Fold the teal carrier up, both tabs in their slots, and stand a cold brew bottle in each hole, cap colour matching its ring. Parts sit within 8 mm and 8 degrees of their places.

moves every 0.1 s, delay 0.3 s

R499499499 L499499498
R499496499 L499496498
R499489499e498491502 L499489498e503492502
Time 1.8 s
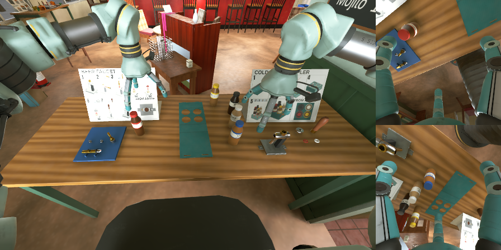C547 R563580341500600500400500493142t500418647i571541647m429541647e618534300 L456580365500600500600500506142t500582647i571459647m429459647e410528312

R499479498e498481502 L499479498e503482502
R499469498e498472502 L499470499e503473502
R499465498e498468502 L499466498e504469502
R499467498e498469502 L499468498e504470502
R499473499e498473503 L500474498e503475502
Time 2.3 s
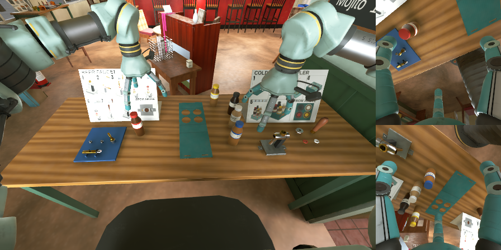C547 R563579341500600500400500494142t500418647i571541647m429541647e618534299 L456579365500600500600500506142t500582647i571459647m429459647e410527311

R499483499 L500483499e503483502
hold
hold
hold
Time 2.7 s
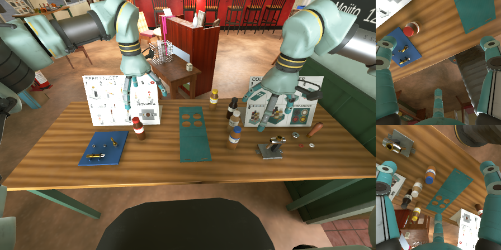C547 R563579341500600500400500493142t500418647i571541647m429541647e618534300 L456578365500600500600500507142t500582647i571459647m429459647e410527312

hold
hold
hold
hold
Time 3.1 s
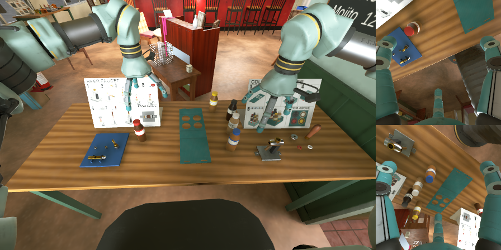C547 R563580341500600500400500493142t500418647i571541647m429541647e618534299 L456580365500600500600500506142t500582647i571459647m429459647e410528312

B501499506
B503496518
B506492533
B509489546
B512487558
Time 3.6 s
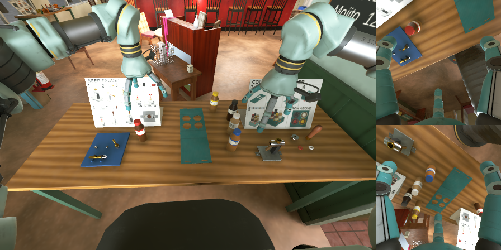C547 R563580341500600500400500493142t500418647i571541647m429541647e618534300 L456579365500600500600500506142t500582647i571459647m429459647e410528312

B514485566
B515484571
B515483573
L498498497 B514484572
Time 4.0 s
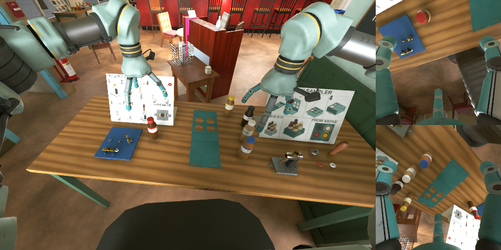C547 R563580342500600500400500493142t500418647i571541647m429541647e619534296 L456580366500600500600500506142t500582647i571459647m429459647e412528314

B513485568
B512487560
B509489549
B507492535
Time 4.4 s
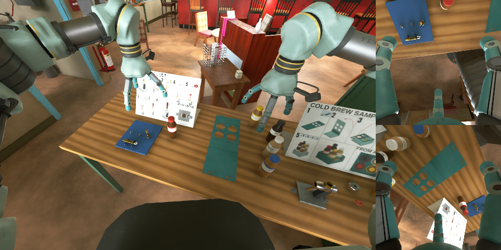C547 R563580341500600500400500493142t500418647i571541647m429541647e619534295 L456580365500600500600500506142t500582647i571459647m429459647e411528313

B504495521
hold
hold
hold
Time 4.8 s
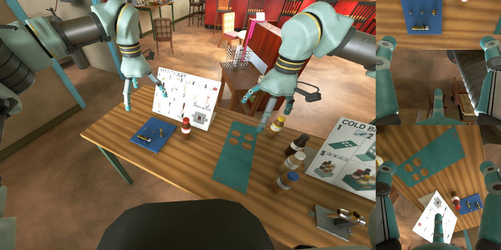C547 R563580341500600500400500493142t500418647i571541647m429541647e619534298 L456580365500600500600500507142t500582647i571459647m429459647e410528311

hold
hold
hold
hold
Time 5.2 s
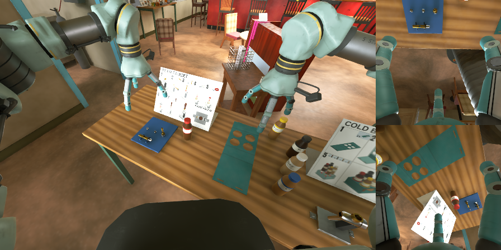C547 R563580341500600500400500493142t500418647i571541647m429541647e619534300 L456579365500600500600500506142t500582647i571459647m429459647e410528312

hold
L499498497
hold
hold
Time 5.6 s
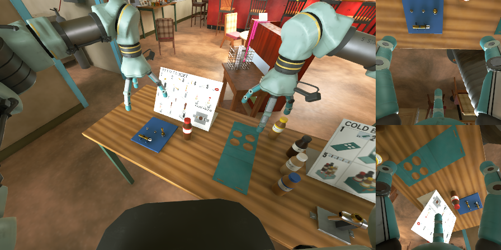C547 R563580341500600500400500493142t500418647i571541647m429541647e618534299 L456580365500600500600500506142t500582647i571459647m429459647e410528311

hold
hold
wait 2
R504504501504496506500t500507500i494497500m506497500 L503503499503503494500
R510509504508492512500t500512500i490494500m510494500 L507507501507505488500
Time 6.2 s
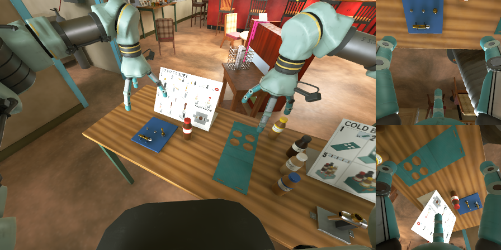C547 R563580341500600500400500493142t500418647i571541647m429541647e618534299 L456579365500600500600500506142t500582647i571459647m429459647e410528311

R515514507511489517500t500511500i490494500m510494500 L509510502510507483500
R517516509512488518500t500509499i491495499m509495499 L511511504511508481500
R517518510514487518500t500506500i491495500m509495500 L511511504512508480500
R517518511515488518500t500505500i490495500m510495500 L512512505512508480500
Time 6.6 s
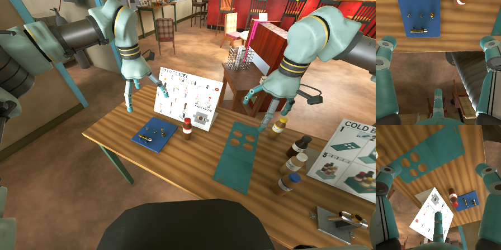C547 R565582342493600504401493488130t500427647i563536647m437536647e621537297 L458581365507600503600493503142t500582647i571459647m429459647e408530311

R516519511516488517500t500505500i490494500m510494500 L511512506513508480500
R516518511516488517500t500507500i490494500m510494500 L511513506514508481500
R516519510517488516500t500508500i490494500m510494500 L511513506514507481500
R516518509518488516500t500508500i490494499m510494499 L512513505514507481500
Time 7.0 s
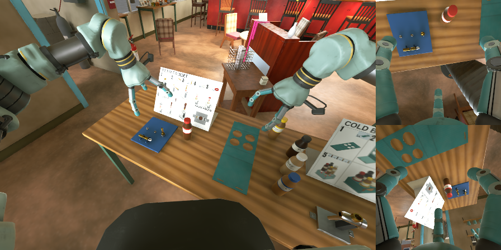C547 R569588346472595515407477473107t500435647i552530647m448530647e630546287 L462585368528595514596473492142t500582647i571459647m429459647e399540309

R515519508520489515500t500508500i490494495m510494495 L512512505515506481500
R515519508520490514500t500508500i490494491m510494491 L511512506516506481500
R514519507521490513500t500509500i489494487m511494487 L512513506516505482500
R514519507522491512500t500511495i496498494m504498494 L512513506516504482500
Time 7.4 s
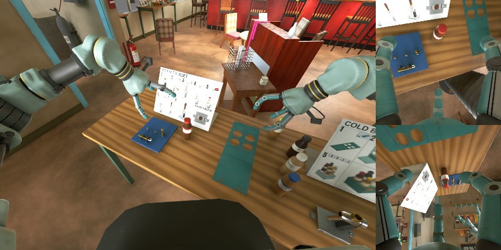C547 R574594350453584526417467455082t500445647i540523646m460523646e637553276 L467589371548584525588456479142t500582647i571459647m429459647e392553306

R514519506523492510500t500512492i497498495m504498495 L512513507517504482500
R513519505524493509500t500512489i499499498 L512512507517503482500
R513519504525494507500t500510493i497498498m503498498 L512512508517502483500
R512519503526495506500t500510499i490494495m509494495 L512512508517501483500
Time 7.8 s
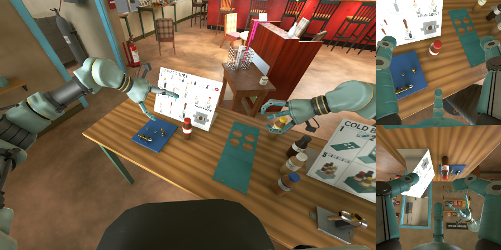C547 R578600353438569537428467439057t500457644i529517635m471517635e640557266 L472593373564568535576445466142t500582647i571459647m429459647e388566301

R511518502526496504500t500499500i500500499m500500499 L512512508518501483500
R510517501527497502500t500500497i501501500m499501500 L512512509518500483500
R509517500527499499500t500497497i505503502m496503502 L512511510518498483500
R508516498527500497500t500500498 L514511510518497483500
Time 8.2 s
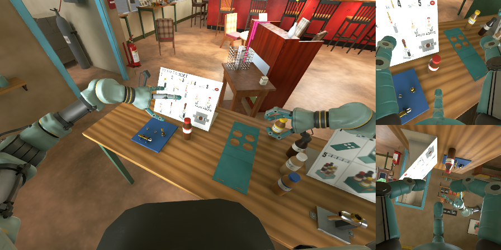C547 R581606355429552548435479427040t500470637i523513631m477513631e642559261 L476596376576548543565440453142t500582647i571459647m429459647e388580297

R507515497526502494500t500500498 L514510511517496482500
R506514497525503492500m499500500 L514509511516494482500
R504512496523505488500 L515507512515492482500
R503511496521506487500 L514506511513491483500
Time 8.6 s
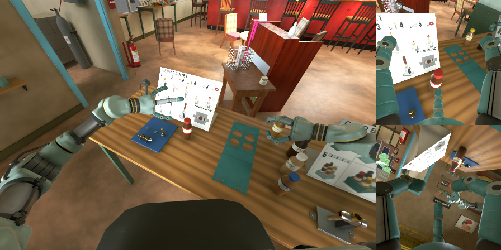C547 R584611356429535561436504423047t500468634i527516633m473516633e642563257 L482600381583521552553439441142t500582647i571459647m429459647e395598291

R502507496515505489500 L510504508509493487500
R501504497
hold
R498499498501501499500 L499499500
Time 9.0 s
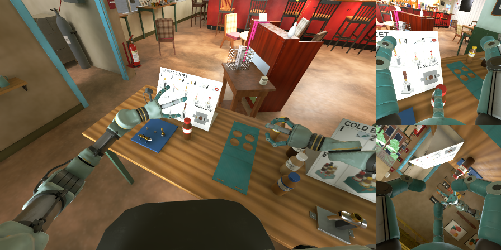C547 R586615356435528571435527429047t500468632i527516633m473516633e642565255 L486601385581500559547439436142t500582647i571459647m429459647e404610288

hold
hold
hold
hold
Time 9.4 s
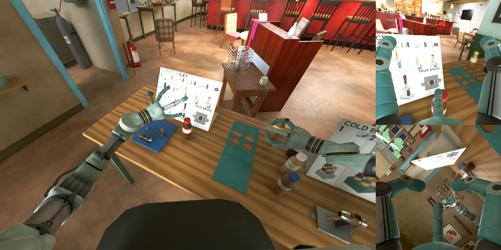C547 R586616356438527573434533432047t500468632i527516633m473516633e642566253 L486602386579495561546439436142t500582647i571459647m429459647e409615287

hold
R499498497 L499498498
R498497496 L498497497
L498497497
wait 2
L499498498
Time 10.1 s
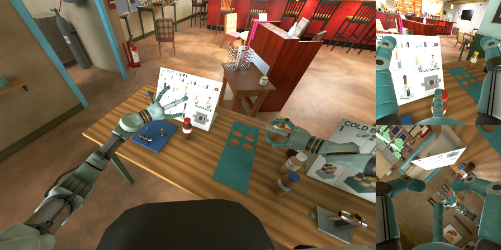C547 R586616355438527573434533432047t500468632i527516633m473516633e642565253 L486602386579495561546439436142t500582647i571459647m429459647e409615286

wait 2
R499500498503503494500 L505498502502496495500
R499502498506506488500e500504496 L510498505504493489500
R499503498507507484500 L515498506504491486500
R499505499505507483500 L516497506502490485500
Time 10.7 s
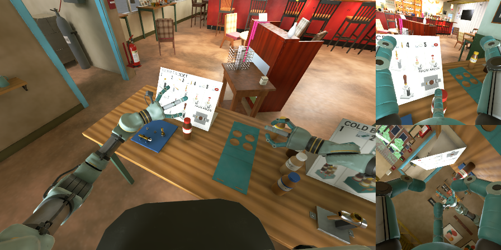C547 R586615355438527573434533432047t500468632i527516633m473516633e642565253 L486601385579495561546439436142t500582647i571459647m429459647e409615286

R499505499502507483500 L516496504500490485500
R499506500499507481500 L518497502497490484500
R501506502497508479500 L521497500495490482500
R502507506494507477500 L526497496493490481500
